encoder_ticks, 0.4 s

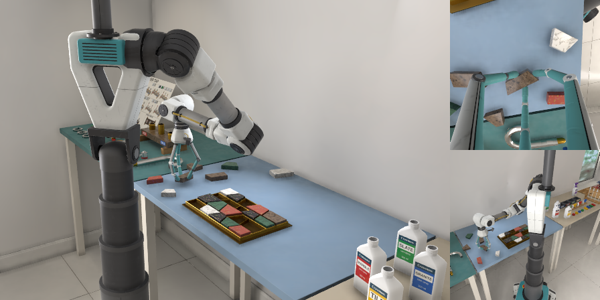R joints 33 28 -65 113 42 -100 -28, 440 -60 38, 0 0 -100, -12 99 0, 37, tips 0 -23 199, 23 13 199, -21 12 199. Torso joints 490. Base. Camera -1282 -682 752, 92 24 -31, 25 -97 0
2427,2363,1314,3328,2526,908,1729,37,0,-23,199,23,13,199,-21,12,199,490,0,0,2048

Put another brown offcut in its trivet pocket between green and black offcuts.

2417,2528,1310,3497,2581,922,1524,21,0,-11,196,10,6,195,-6,1,194,490,0,0,2048
